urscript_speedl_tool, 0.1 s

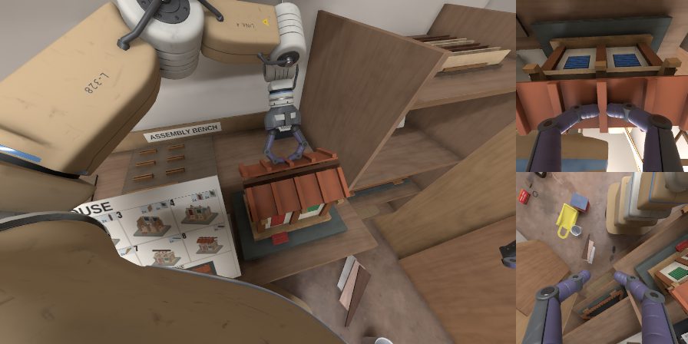R 383 264 47, -1 100 -1, -90 0 43, 34, tips 0 -25 146, 0 25 147. L 76 345 318, 13 86 -49, 96 0 26, 7, tips 0 13 130, 0 -10 130. Base. Head 25 50. Camera 551, 0 77 64, 100 0 0

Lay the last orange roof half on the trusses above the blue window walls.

speedl(in_tool([0.000, 0.000, 0.000, 0.00, 0.00, 0.00]), a=5) # right
rq_move(186) # right
set_thumb([0.000, 0.000, 0.000]) # right
set_index([0.000, 0.000, 0.000]) # right
speedl(in_tool([0.019, 0.003, 0.023, 0.00, 0.00, 0.00]), a=5) # left
rq_move(255) # left
set_thumb([0.000, 0.000, 0.000]) # left
set_index([0.000, 0.000, 0.000]) # left
set_base([0.000, 0.000, 0.00])
set_head([0.00, 0.00])
